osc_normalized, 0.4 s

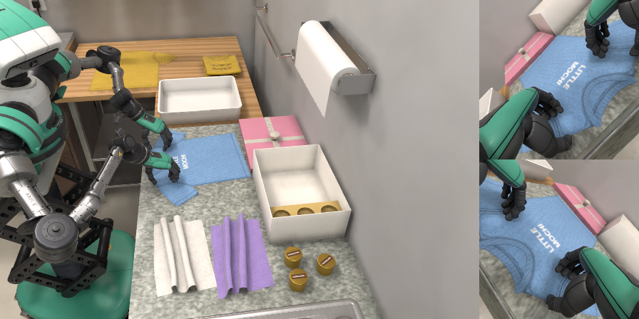R 427 -88 18, 1 1 -100, 93 38 1, 42, tips 15 19 124, 21 75 125, 4 75 125, -12 76 122, -27 78 109. L 403 92 16, -1 -1 -100, -98 21 0, 41, tips 15 -19 124, 21 -75 125, 4 -75 125, -12 -76 122, -27 -78 110. Base. Camera 552 -1064 890, 11 76 -64, 99 -14 0

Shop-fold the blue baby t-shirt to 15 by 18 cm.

[-0.002, 0.000, -0.010, 0.000, 0.000, 0.000, 0.12, 0.000, 0.000, 0.000, 0.000, 0.000, 0.000, 0.000, 0.000, 0.000, 0.000, 0.000, 0.000, 0.000, 0.000, 0.000, -0.005, 0.000, -0.011, 0.000, 0.000, 0.000, 0.13, 0.000, 0.000, 0.000, 0.000, 0.000, 0.000, 0.000, 0.000, 0.000, 0.000, 0.000, 0.000, 0.000, 0.000, 0.000, 0.000, 0.000, 0.000]
